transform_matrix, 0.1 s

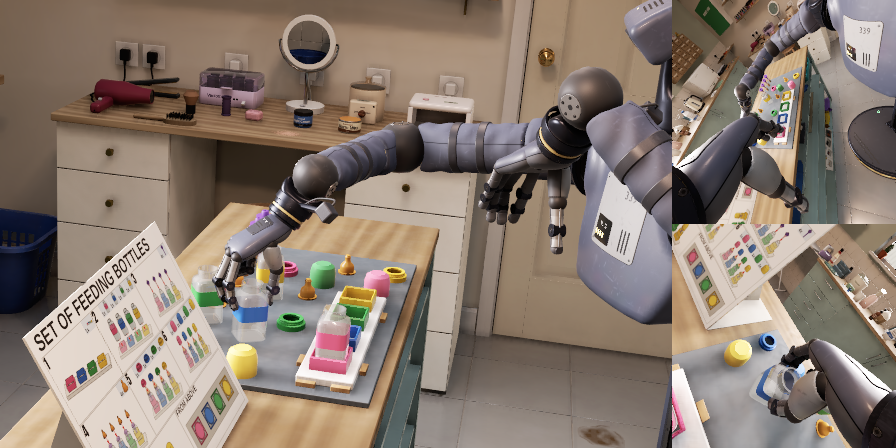R 647 -189 96, 0 0 -100, 99 11 0, 43, tips 15 16 124, 24 74 125, 6 74 125, -10 40 61, -21 40 55. L 371 200 342, 0 0 -100, -9 100 0, 96, tips 15 12 123, 21 -106 124, 4 -106 125, -13 -107 122, -28 -104 102. Camera 1022 1429 784, -29 -91 -32, -96 28 7
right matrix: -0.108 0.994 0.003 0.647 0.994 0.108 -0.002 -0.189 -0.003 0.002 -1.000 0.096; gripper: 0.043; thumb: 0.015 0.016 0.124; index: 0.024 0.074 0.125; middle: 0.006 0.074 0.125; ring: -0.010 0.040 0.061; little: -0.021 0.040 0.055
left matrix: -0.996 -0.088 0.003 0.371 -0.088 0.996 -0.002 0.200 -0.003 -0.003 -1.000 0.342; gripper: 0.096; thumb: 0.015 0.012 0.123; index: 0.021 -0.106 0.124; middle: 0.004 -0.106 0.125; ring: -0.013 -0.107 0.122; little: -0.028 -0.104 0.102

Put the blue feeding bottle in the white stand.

right matrix: 0.023 1.000 0.002 0.614 1.000 -0.023 -0.003 -0.183 -0.003 0.002 -1.000 0.120; gripper: 0.028; thumb: 0.016 0.040 0.119; index: 0.023 0.063 0.123; middle: 0.005 0.063 0.122; ring: -0.010 0.040 0.058; little: -0.021 0.039 0.054
left matrix: -0.996 -0.088 0.004 0.370 -0.088 0.996 -0.003 0.200 -0.003 -0.003 -1.000 0.342
